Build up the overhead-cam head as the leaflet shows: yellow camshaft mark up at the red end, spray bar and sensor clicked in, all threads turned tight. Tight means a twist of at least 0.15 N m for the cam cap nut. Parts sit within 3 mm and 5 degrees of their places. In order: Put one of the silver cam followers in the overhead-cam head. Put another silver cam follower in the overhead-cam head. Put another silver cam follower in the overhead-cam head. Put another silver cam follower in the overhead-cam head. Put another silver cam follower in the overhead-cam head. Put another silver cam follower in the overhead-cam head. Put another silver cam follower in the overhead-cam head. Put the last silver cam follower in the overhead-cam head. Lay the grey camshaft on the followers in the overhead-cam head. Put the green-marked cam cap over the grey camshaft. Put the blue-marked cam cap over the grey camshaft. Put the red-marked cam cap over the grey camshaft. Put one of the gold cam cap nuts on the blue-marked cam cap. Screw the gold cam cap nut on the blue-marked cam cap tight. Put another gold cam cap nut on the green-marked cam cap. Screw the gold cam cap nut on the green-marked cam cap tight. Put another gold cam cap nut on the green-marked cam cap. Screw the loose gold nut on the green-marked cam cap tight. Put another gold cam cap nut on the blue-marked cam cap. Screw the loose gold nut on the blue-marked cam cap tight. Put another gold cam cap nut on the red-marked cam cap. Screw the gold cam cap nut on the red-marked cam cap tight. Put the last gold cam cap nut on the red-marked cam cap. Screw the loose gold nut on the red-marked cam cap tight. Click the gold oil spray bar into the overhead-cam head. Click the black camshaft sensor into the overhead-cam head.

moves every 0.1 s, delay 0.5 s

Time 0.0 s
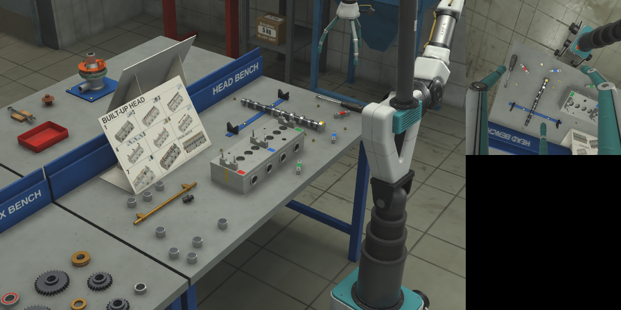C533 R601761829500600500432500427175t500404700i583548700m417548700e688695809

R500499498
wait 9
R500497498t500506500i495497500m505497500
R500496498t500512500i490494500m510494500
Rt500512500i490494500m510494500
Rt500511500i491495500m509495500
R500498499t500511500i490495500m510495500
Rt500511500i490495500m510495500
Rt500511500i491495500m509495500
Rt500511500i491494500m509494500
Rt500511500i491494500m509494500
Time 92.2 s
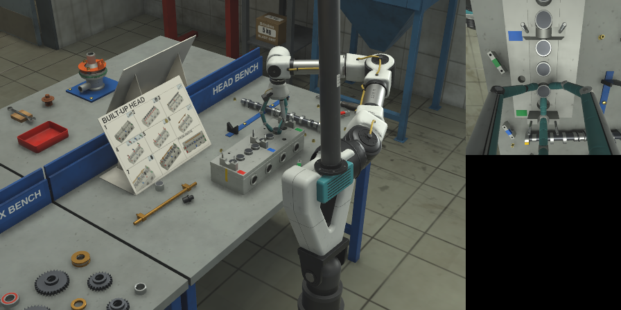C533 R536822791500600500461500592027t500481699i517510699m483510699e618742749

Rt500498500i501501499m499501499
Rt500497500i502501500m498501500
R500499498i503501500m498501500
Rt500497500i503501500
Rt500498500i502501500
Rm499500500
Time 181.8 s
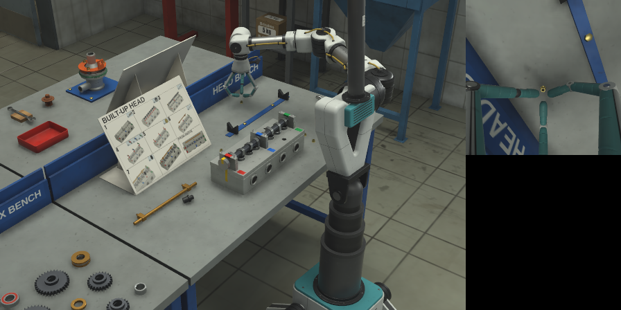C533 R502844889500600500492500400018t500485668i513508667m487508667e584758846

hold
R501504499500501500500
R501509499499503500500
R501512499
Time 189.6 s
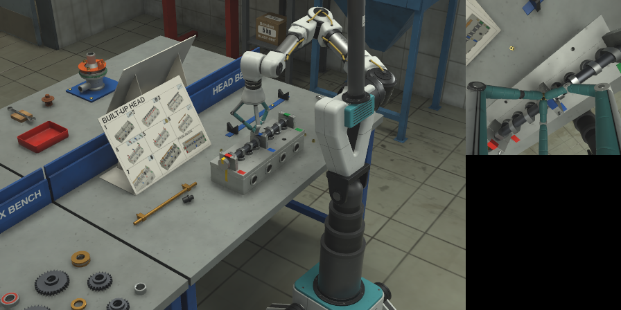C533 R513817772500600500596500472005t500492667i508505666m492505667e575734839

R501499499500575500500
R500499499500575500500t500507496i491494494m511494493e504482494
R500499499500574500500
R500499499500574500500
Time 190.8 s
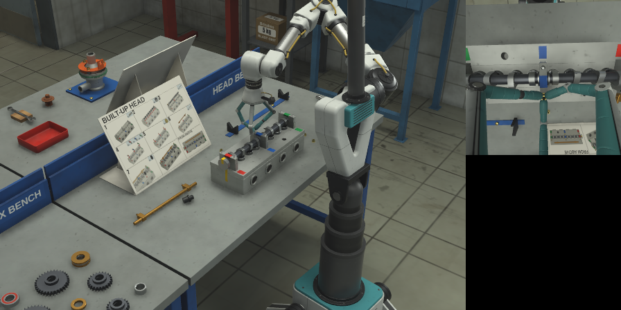C533 R514817772500600499407500464006t500492666i509505666m492505666e578717832

R500498499500575500500
R500499499500575500500e501474478
R500499499500571500500
R500499499500555500500
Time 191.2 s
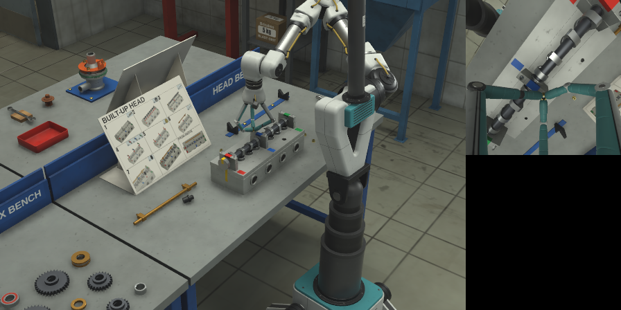C533 R514817772500600500411500545005t500492666i509505666m492505666e578710828

R500498500500536500500t500506497i492496496m508496496
Rt500502499i497498499m503499499
R500497500500502500500t500499500i501500500m499500500
R500498500500477500500t500499500i501501500m499501500e502508510
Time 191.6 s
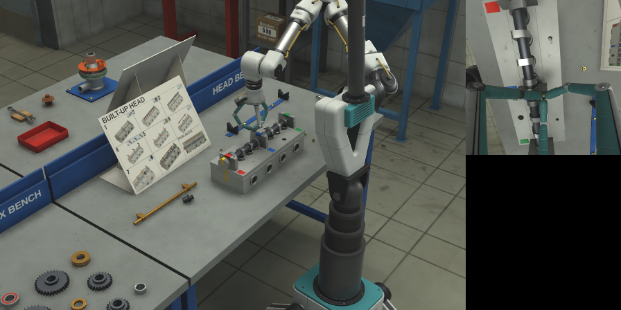C533 R514817772500600500483500599005t500492667i509505666m492505666e578702822

R500498499500452500500t500499500i502502500m498501500
R500499499500434500500t500498499m498501499e501525524
R500499499500426500500m498501500
R500499499500424500500e501528524
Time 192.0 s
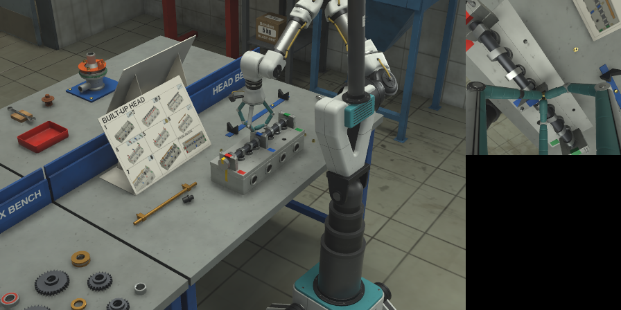C533 R514817772500600500523500597006t500491667i509504666m492505667e578697817

R500499498500423500500
R500499498500422500500t500499500m499501500e500526519
R500500498500422500500t500499501i501501501
R500500499500422500500t500499501m499501501
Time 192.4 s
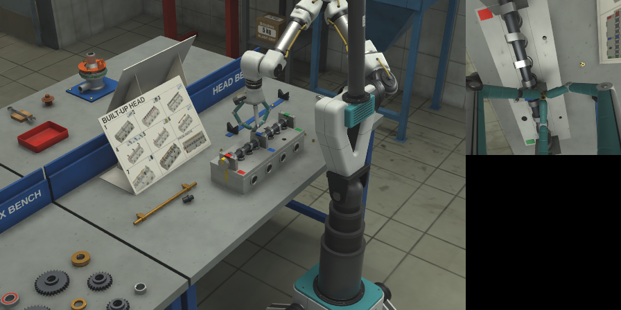C533 R514817773500600500473500596012t500488667i511506667m490506666e578701821

R500500499500423500500e499524514
R500499499500423500500
R500499498501423500500
R500499498501422500500e498521510
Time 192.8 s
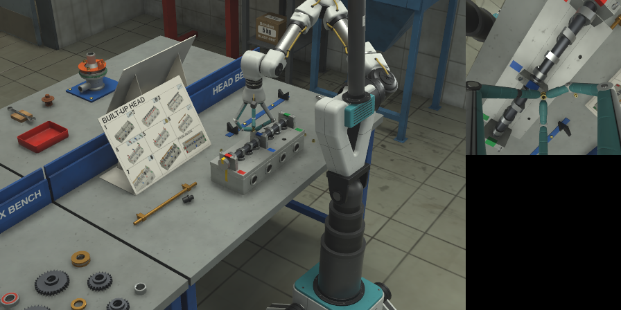C533 R513817772499600500409500542013t500487667i511506667m489507667e578710828

R500499498501422500500
R500499498500422500500e498520508
R500499498500422500500
R500499499500422500500e498520507
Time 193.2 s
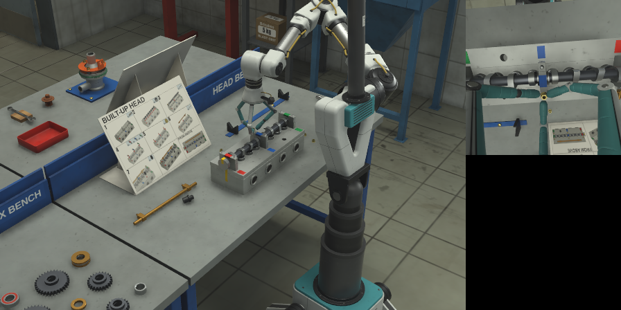C533 R513817773500600499409499458015t500486667i512507668m488507668e578718833

R500500499501422500500
R500499499500423500500e500516506
R500499499500423500500
R500499499500422500500
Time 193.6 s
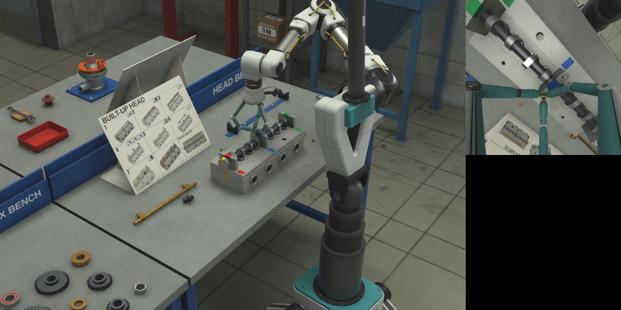C533 R514817772500600500463500407015t500486667i512507668m488507668e577724836

R500499499501422500500e499516505
R500499498500422501500
R500499498500426500500t500503500i498498500m502498500
R500500498500445500500t500505500i496497500m504497500e500511503
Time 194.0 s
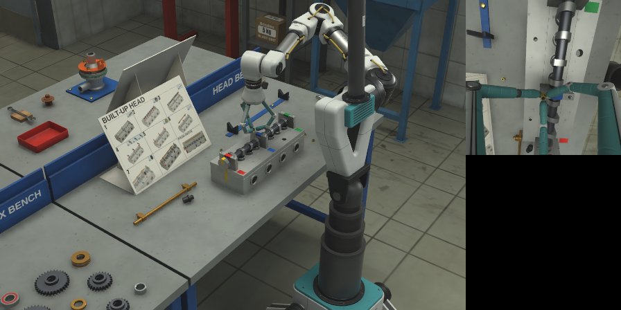C533 R513817772500600500556499417015t500486667i512507668m488507668e576730838

R500500499500468500500t500505500i496497500m504497500
Rt500499500i495498500m505498500
Rt500499500i495498500m500500499
Rt500504497i496498497m504498497
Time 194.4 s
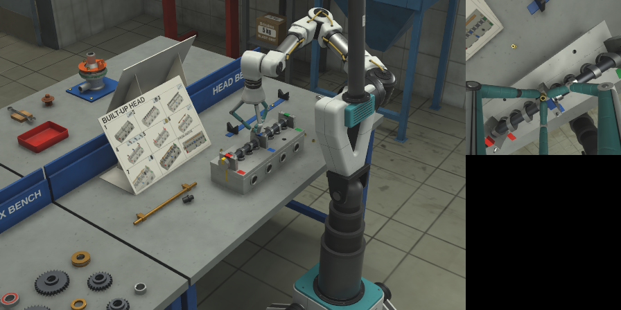C533 R513817773500600500598500478015t500486667i512507668m488507668e575735839

Rt500509496i494497495m507496495
Rt500509495i493496494m508495495
Rt500507496
R501499499501513500500
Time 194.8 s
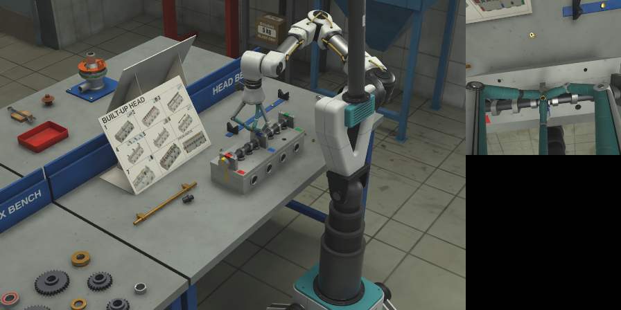C533 R514817772500600500596500527008t500489668i508504668m491505668e575738839

R500499498501535500500
R500498498500557500500
R500498499500570500500e504486499
R500499499500575500500t500507496i492495494m508495495
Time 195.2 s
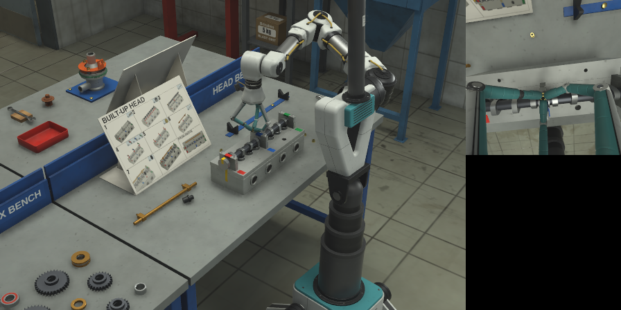C533 R513817772500600500596500527006t500491667i507504667m491505667e575738840

R500498499501576500500t500508496i491494494m510494495e503483496
R500499499501577500500t500509495i490494493m511493494
R500499499500577500500e503483495
R500499499500577500500i490493493m511493493
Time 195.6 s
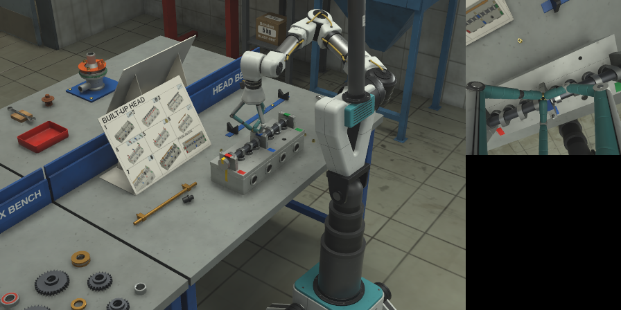C533 R514817772501600500599499488006t500491667i507504667m491505667e575737839

R500499499500577500500e505481495
R500499499500578500500
R500499499500578500500
R500499500500578500500e504481493
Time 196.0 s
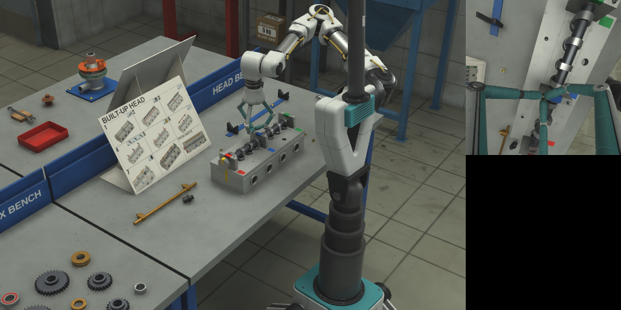C533 R514817772501600500565500424005t500491667i507504667m491505667e576732838

R500499500500577500500
R500499500500577500500
R500499500500577500500e503479490
R500499500500577500500
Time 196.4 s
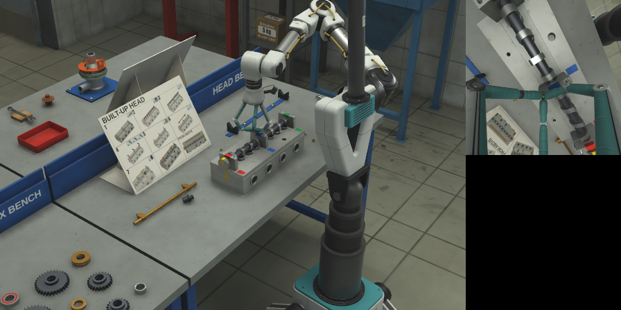C533 R514817772500600500474500403005t500492667i507504667m491505667e577726836

R500498500500577500500
R500498500500577500500e503477487
R500499500499578500500
R501499500500578500500e503475484
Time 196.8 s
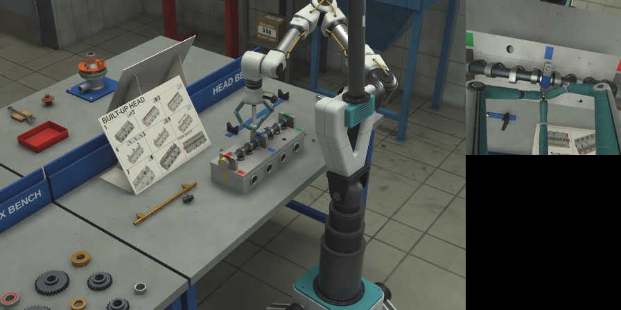C533 R514817772500600500415500447005t500492666i508504667m492505667e577720833

R501499500500578500500
R501499500500577500500e502473479
R501498499500577500500
R501498499500566500500
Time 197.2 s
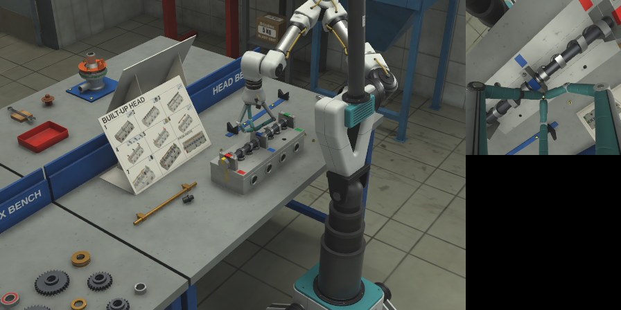C533 R513817772500600500408500540005t500491667i508504667m492505667e578713829

R501498499500547500500
R501498499500527500500t500504498i494497497m505496497
Rt500499500i499500500m501500500
R501499499500490500500i501501500m499500500e501503504
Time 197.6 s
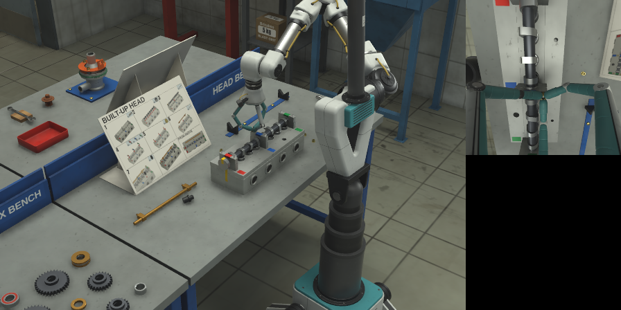C533 R513817772500600500471500596005t500491667i508504667m492505667e578704823

R501499499500464500500t500499500i502501500m498501500
R501499499500442500500t500499499i502501499e501522522
R500499499500429500500t500498499i502501499m498502499
R500499499499425500500t500497499e501528524
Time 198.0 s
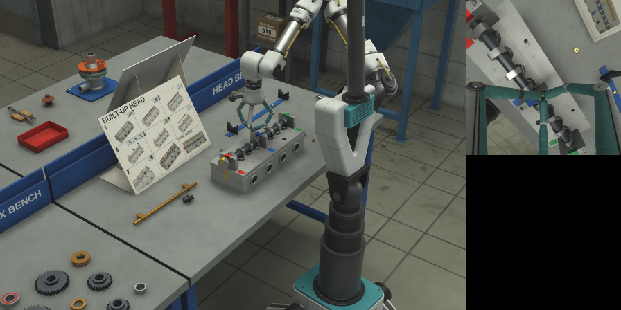C533 R513817772500600501522499598006t500491667i508504667m492505667e578698818

R500500498500423500500i501501500m498501500
R500500499500423500500t500499500i501501500
R500499498500422500500t500500501e500526518
R500499499500422500500i501501501
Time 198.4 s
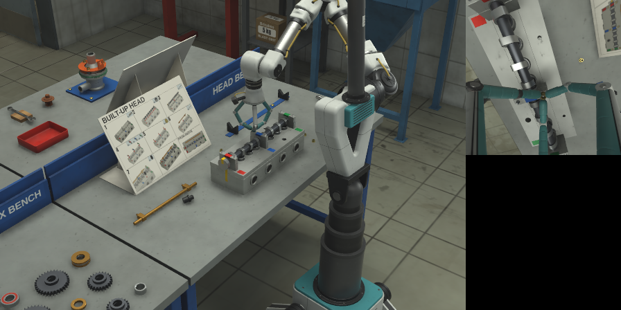C533 R514817773500600500483500599011t500488667i511505667m490506667e578701821

R500499499500422500500e499524514
R500499498500422500500
R500499498500423500500e499521511
R500499498500423500500
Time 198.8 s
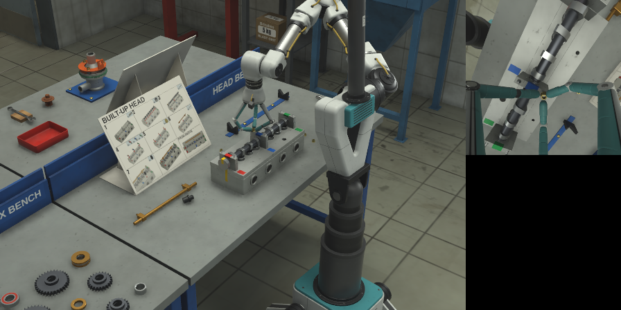C533 R514817773500600500414500552015t500486666i512506667m488507667e578710828

R499499499501422500500
R500500499501422500500e497521508
R500500499500422500500
R500499498500422500500e499518507
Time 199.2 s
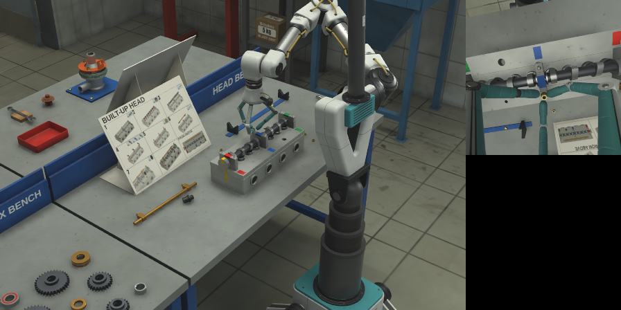C533 R514817772500600499405500468016t500486667i513507668m488507667e578717833

R500499498500422500500
R500499498500423500500e500515506
R500499499500423500500
R500499499500423500500
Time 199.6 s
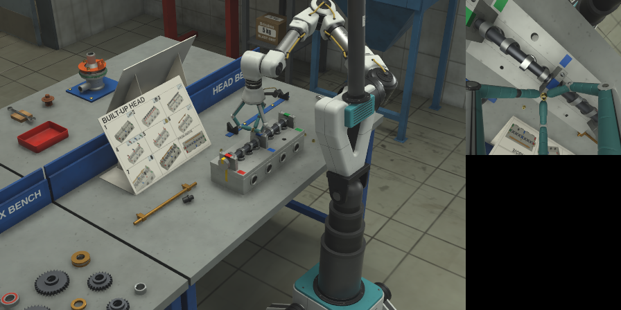C533 R514817773500600500453500412016t500486667i513507668m488507667e577724836

R500500499501422500500e499518506
R500500498500422501500
R500499498500422501500e500515504
R500499498500435500500t500505500i495498500m504498501
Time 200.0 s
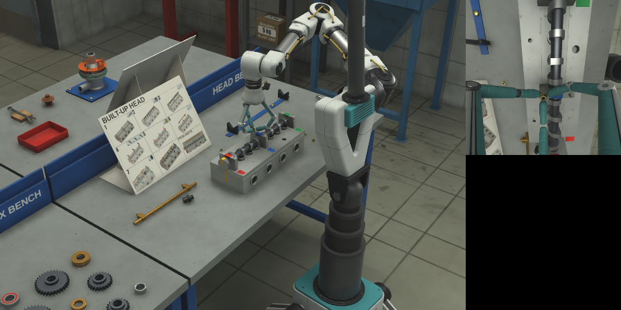C533 R514817772501600500547499412016t500486667i513507668m488507667e576730838

R500499499501457500500
R500499499500478500500t500505500i495497500m504498500
Rt500499500i496497500m500500499
R501499499500497500500t500502499i498499499m502498499
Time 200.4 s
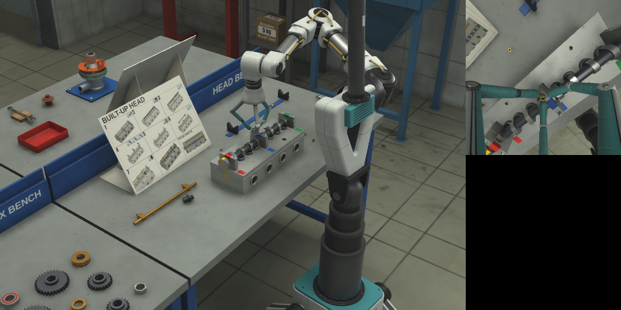C533 R514817773501600500595500468016t500486667i513507668m488507667e575735839

Rt500506496i495497496m507496496
R500499498t500509495i493496495m509495495
Ri493496495
R500499498500504500500t500507496
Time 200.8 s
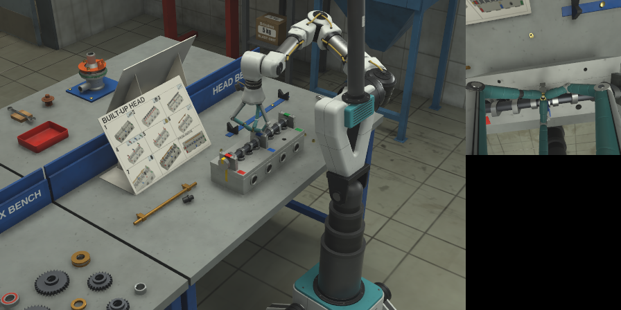C533 R513817772500600500597500526008t500490668i508505668m491505668e575738840

R500499498500524500500
R500499498500547500500e502491498
R500499499500565500500
R500499499500573500500m508495495e504484498
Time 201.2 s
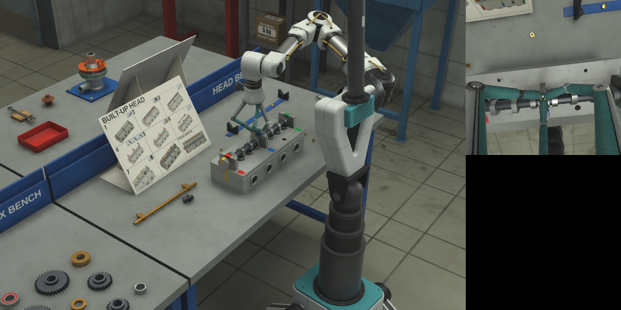C533 R513817773500600500596500527006t500490667i507504667m492505667e575739840

R500499499501576500500t500508495i491495494m509494494
R500499499501577500500i490494494m511494494
R500499499501577500500t500509495i490493493m511493493e503484496
R500499499500577500500
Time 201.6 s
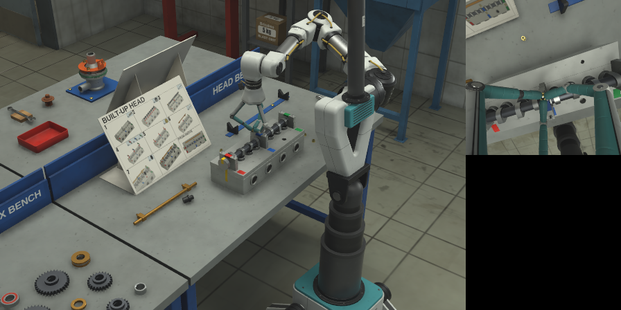C533 R514817772501600500600499498006t500491667i507504667m492505667e575738839

R500499499500578500500t500508496e505482496
R500499499500578500500
R500499500500578500500
R500499499500577500500e504482494
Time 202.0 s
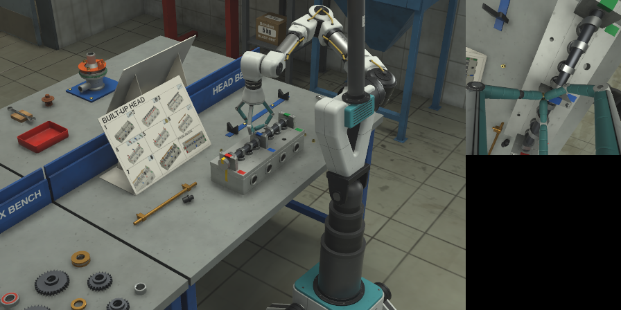C533 R514817772501600500565500424005t500491666i507505667m491505667e576733838

R500499500500577500500
R500499500500577500500e504480492
R500499500500577500500
R500499500500577500500e504479491
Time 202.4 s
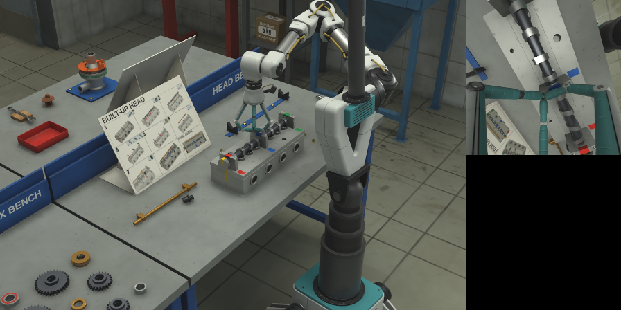C533 R514817772500600500484500401005t500491666i507505667m492505667e576727836

R500499500500577500500
R500499500500578500500e503477488
R501499500500578500500
R501499500500578500500e503477486
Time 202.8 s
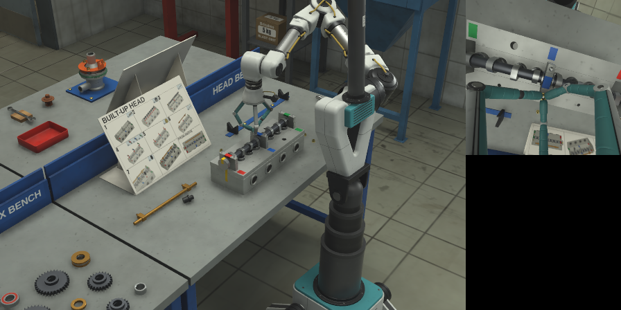C533 R514817772500600500421500439005t500491666i507505667m492505667e577721834

R501499500500577500500
R501498499500577500500e503474482
R501498499500577500500
R501498499500574500500e502473478
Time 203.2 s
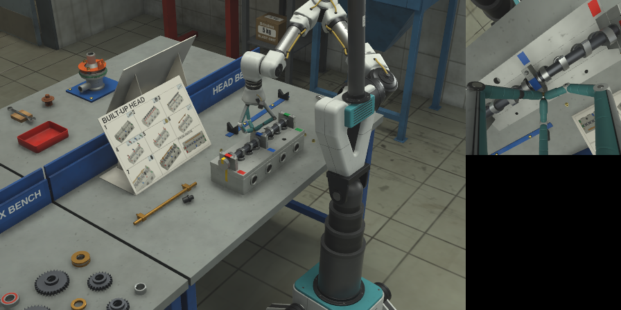C533 R513817772500600500405500530005t500491666i507505667m492505667e577714830

R501498499500557501500
R501498499500537501500t500506497i491495495m508495496
Rt500502499i497498499m503498499
R501499499500503500500t500499500i501500500m499500500
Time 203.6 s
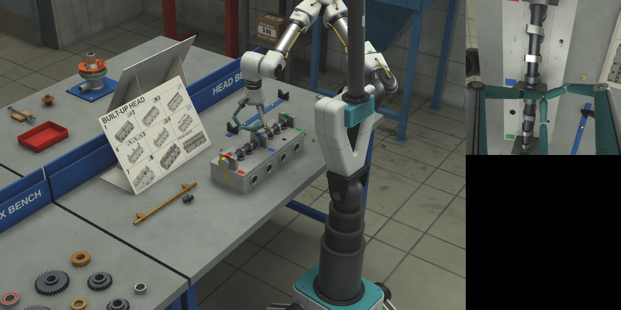C533 R513817772500600500461500592005t500491667i508504667m492505667e578706825

R501499499500477500500i501501500m499501500
R500499499500452500500t500499499i502501499m498501499e501519518
R500499499500434500500t500498499i502501499m498501499
R500499499500426500500t500497500i502501500m497502500
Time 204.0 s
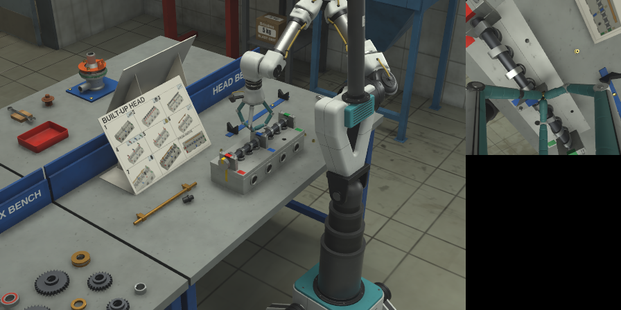C533 R513817772500600500520500598006t500491667i508504667m492505667e578699819

R500499498500424500500e500527522
R500499498500423500500t500499500i502501500
R500500498500423500500e499525517
R500500499500422500500i501501500
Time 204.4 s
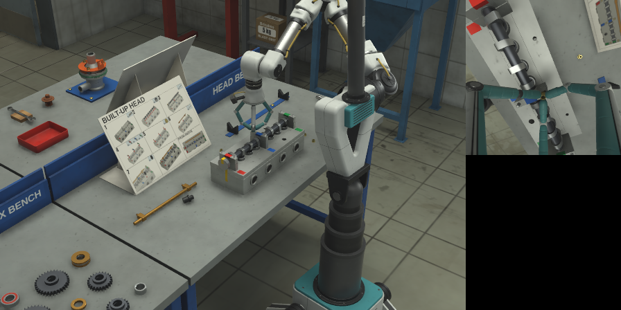C533 R513817772500600500493500600010t500488667i510505667m490506667e578701821

R500500499500422500500e500524515
R500499499500422500500t500500501
R500499498500422500500
R500499498501422500500e499521511
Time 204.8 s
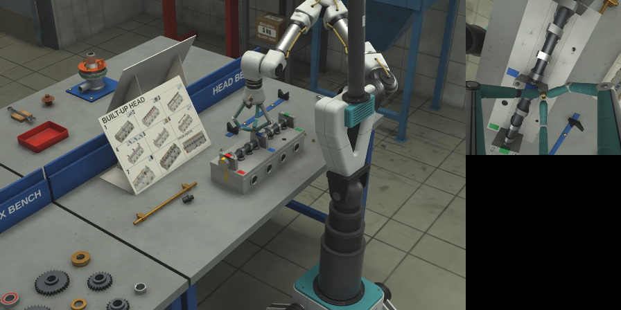C533 R514817772500600500421500561015t500486667i512507667m488507667e578709827

R500499499501423500500
R500499498501423500500e498519508
R500499498500422500500
R500500499500422500500e499518507
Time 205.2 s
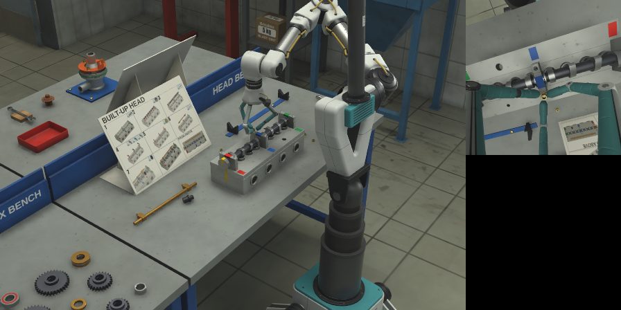C533 R514817772500600499402500479016t500486667i512507667m488507667e578717832

R500500499500422500500
R500499499500423500500
R500499498500422500500e499517506
R500499499500422500500
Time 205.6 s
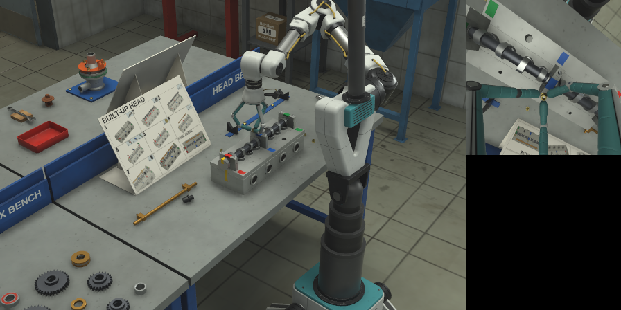C533 R514817772500600500444500417016t500486668i512507667m488507667e577724835

R500499498501422500500
R500499498500423500500e499517505
R500499499500423501500
R500499499500426501500t500503500i498499500m502498500e501514504
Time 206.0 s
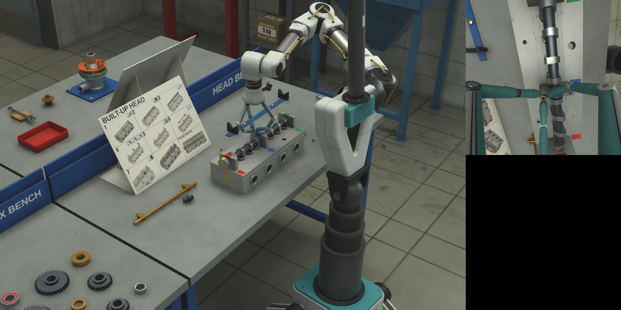C533 R514817772501600500537499407016t500486668i512507667m488507667e576730837

R500499499500445501500t500505500i496498500m504497500
R500499498501467500500t500505500
Rt500500499i496497500m504498500
Rt500499499i496497500m500501500
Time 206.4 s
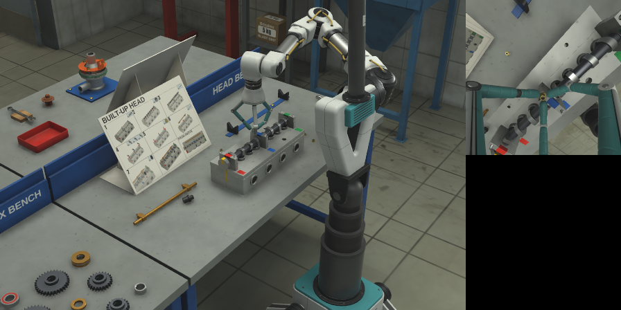C533 R514817772501600500591499458016t500486668i512507667m488507667e575735839

R501499499500499500500t500501499i500499500m501500499
Rt500506498i496498497m505497497
Rt500508496i494497495m508495495
Rt500508496i493496495m508495495
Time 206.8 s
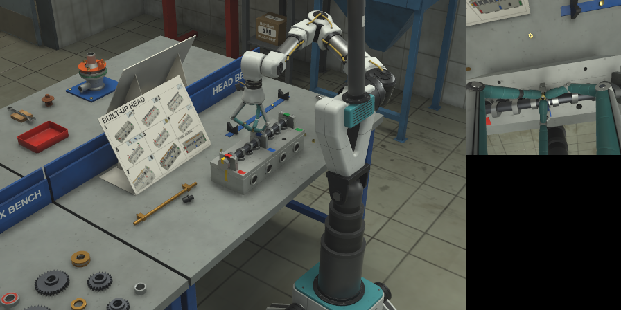C533 R513817772500600500597500525008t500490668i509505667m491505668e575739840

R500499499500513500500
R500499499500536500500i493496496m508495495
R500499499500557500500t500507496e503491499
R500499499500570500500
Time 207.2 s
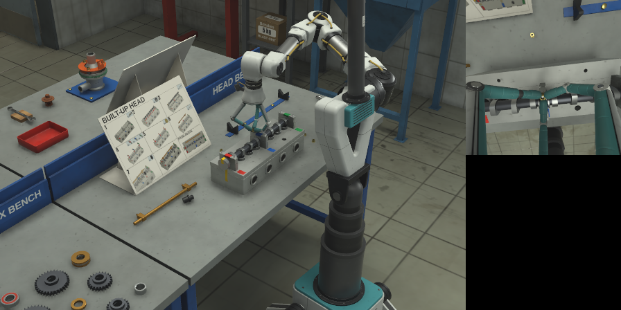C533 R513817773500600500596500527007t500490667i508504667m491505667e575739840

R500499499500575500500t500508496i492495496m509495495e503484498
R500499499500577500500t500508496i491495495m510494494
R500499499500577500500t500509495i490494494m512494493e504482496
R500499499500577500500
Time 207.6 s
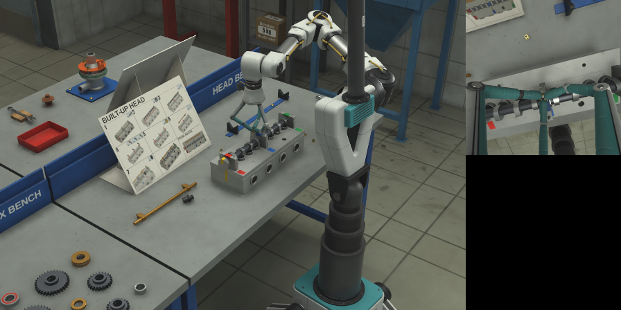C533 R513817772500600500599500515006t500491667i507504667m492505667e575738840

R500499499500577500500
R500500499500577500500t500505498m512493492e503484495
R500500499500577500500
R500500499500577500500
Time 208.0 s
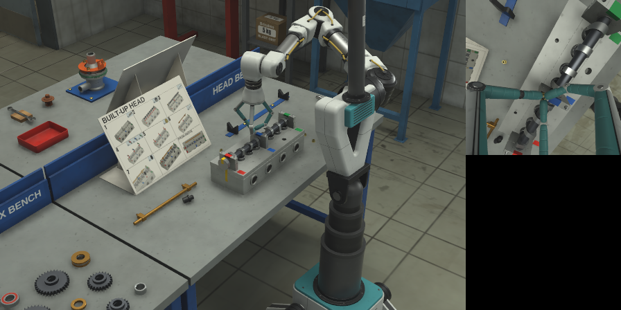C533 R514817772500600500572500431005t500492666i507505667m492506667e576734839

R500500499500578500500i489493493e502483493
R500500499500578500500
R500500499500577500500e503481492
R500500500499577500500
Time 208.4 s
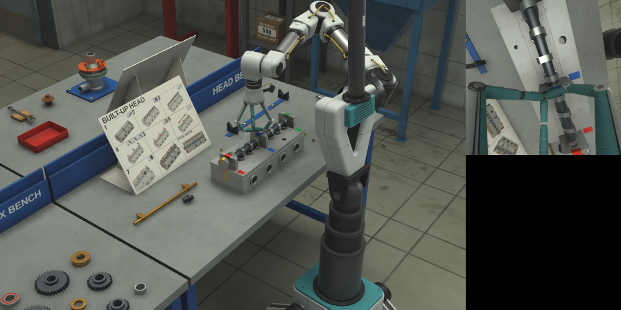C533 R514817772500600500495500400004t500494664i507505667m492506667e576728837

R500500500499577500500t500504499i489493492m513494491e504480491
R500500500500577500500
R500500500500577500500e503477488
R500500500500578500500
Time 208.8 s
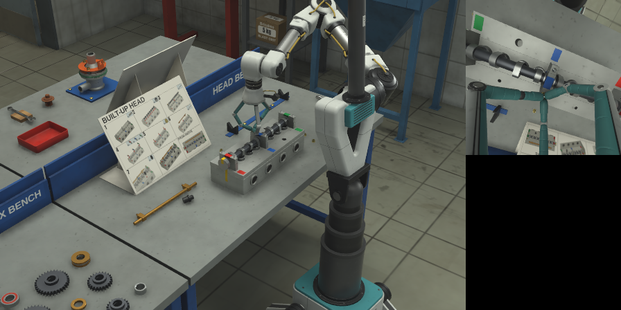C533 R514817772500600500428500431004t500494664i507505667m492506667e577722835

R501500500500578500500e503476485
R501501500500578500500i488494492
R501501500500577500500
R501501499500577500500e501475480
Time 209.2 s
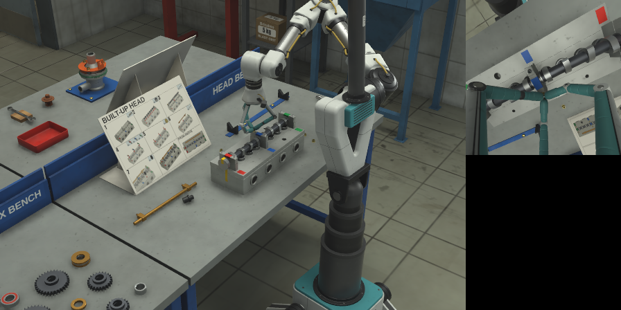C533 R513817772500600500402500520004t500494665i508505667m492506667e578715831

R501500500500566500500
R501500499500547500500t500504500i487495492m513495492
R501500499500527500500t500502500i493497496m507497496
R501501499500512500500t500500499i500499500m500499500
